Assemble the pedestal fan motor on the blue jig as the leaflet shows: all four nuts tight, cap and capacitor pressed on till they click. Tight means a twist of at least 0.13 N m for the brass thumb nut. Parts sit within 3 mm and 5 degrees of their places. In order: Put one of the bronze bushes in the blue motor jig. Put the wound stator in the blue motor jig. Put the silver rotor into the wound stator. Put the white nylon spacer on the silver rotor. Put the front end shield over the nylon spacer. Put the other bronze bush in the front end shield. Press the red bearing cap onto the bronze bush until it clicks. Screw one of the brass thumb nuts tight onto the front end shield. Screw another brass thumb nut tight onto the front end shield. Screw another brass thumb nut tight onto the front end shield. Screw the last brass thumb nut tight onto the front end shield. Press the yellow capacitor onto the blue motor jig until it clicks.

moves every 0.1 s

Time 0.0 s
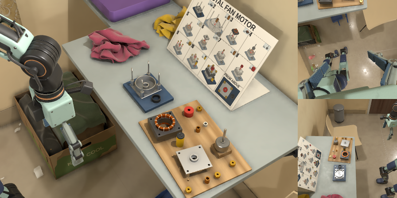C546 R448702403500600499560499420138e370593414

hold
B503498500
B512492500
B524483500
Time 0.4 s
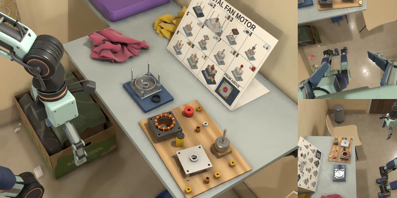C546 R451702403501600499560499420138e373593415

B534476499
B541471499
B545469500
B543471500
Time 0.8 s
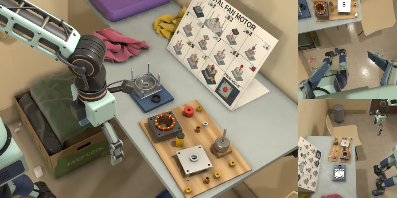C546 R474702404500600499560499420138e393593415

B538474499
B531479499
B521486500
B509494500
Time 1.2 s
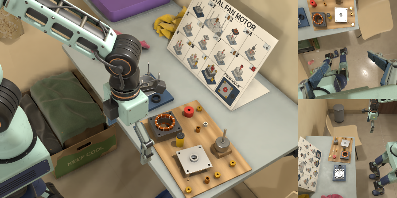C546 R489702404500600499560500420138e410593416

hold
hold
hold
hold
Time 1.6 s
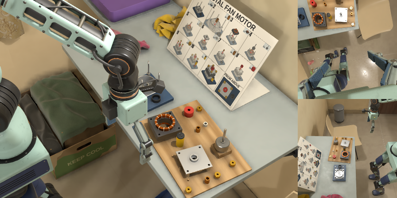C546 R488702404500600499560499420138e410593416

hold
hold
R504503504500500500496
R509507510500500500486
R516512518
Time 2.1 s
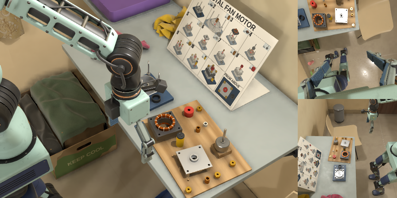C546 R490704406500600499560499420129e413593416

R523517526500500500482
R529521532
R530524533500500500479
R531524534
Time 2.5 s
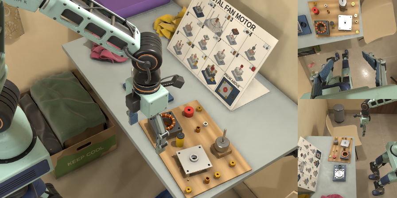C546 R501712419499600499560500420105e428595417

R531524535501500499480
R531523535
R532523534500500499480
R531523534
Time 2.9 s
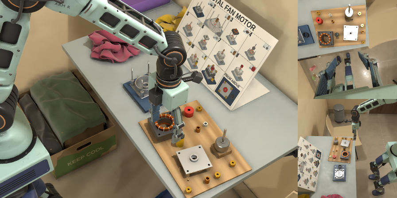C546 R515723434499600499559500420080e445601421

R531524535501500499480
R531524535
R531523534500500499481
R532523534
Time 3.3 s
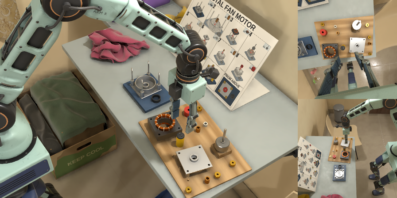C546 R528733450499600499559500419054e461612428

R531524534501500499480
R530526533
R528528531501499499491
R521533523
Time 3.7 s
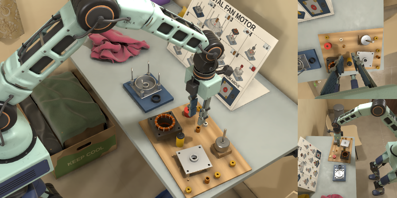C546 R541745464499600500560501420033e474626437

R513536513500500498500
R506529505
R502518502
R501508499
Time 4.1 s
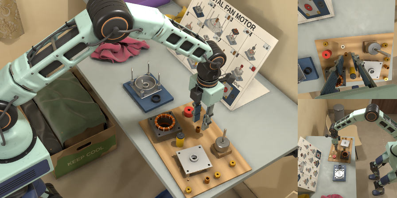C546 R544757468500600500560500420033e479635440

hold
R500500499
hold
hold
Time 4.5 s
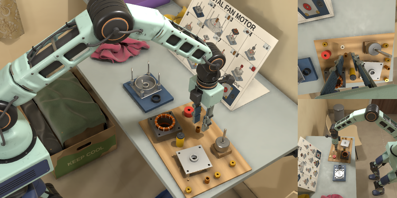C546 R544757468500600500560500420033e479635440

R499502501
R498506502
R497511503
R497514503
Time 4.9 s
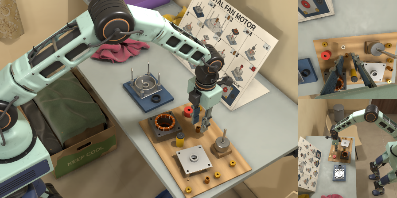C546 R543761469500600500560500420033e480636441

R498512502
R500508500
R500503500
R500501500
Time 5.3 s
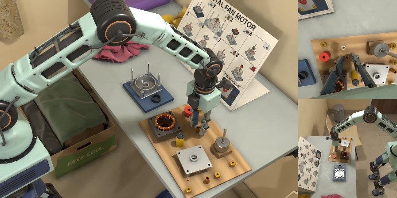C546 R543764469500600500560500420033e481638442

hold
R500500500500500500489
R500501500
hold
hold
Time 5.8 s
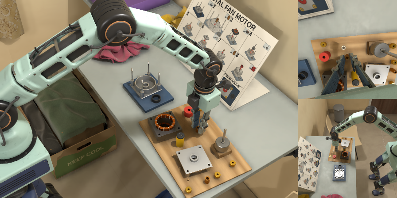C546 R543764469500600500560500420022e481638442

R500500500500500500478
hold
hold
hold
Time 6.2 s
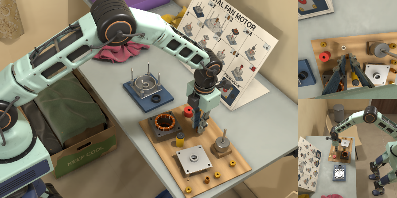C546 R543764469500600500560500420015e481638442

hold
hold
R500493500
R499485501
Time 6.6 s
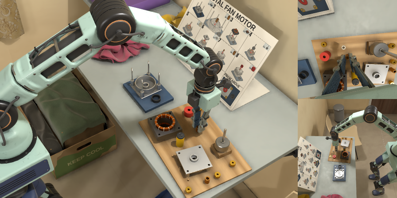C546 R543762469500600500560500420015e480638442

R495473506
R488467514
R478471525
R470482533
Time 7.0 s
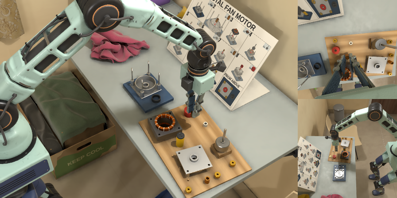C546 R536750477501600500560500420015e474629443

R466491539
R464496541500500501500
R464498540
R465497540
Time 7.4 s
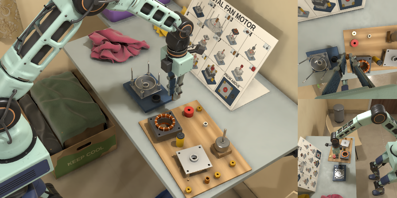C546 R520748494500600500560500420014e466624452

R464497540
R464497540
R465497540
R466500539
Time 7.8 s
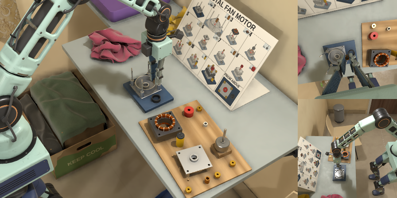C546 R504747512500600500560500420014e458623460

R472510531
R481519521
R491521511
R497517504
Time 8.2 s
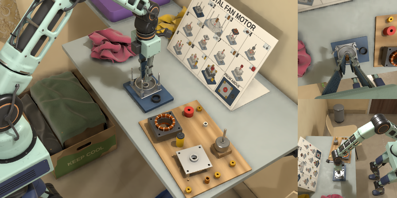C546 R497754520500600500560500420014e455626467

R500509501
hold
R500500500
hold
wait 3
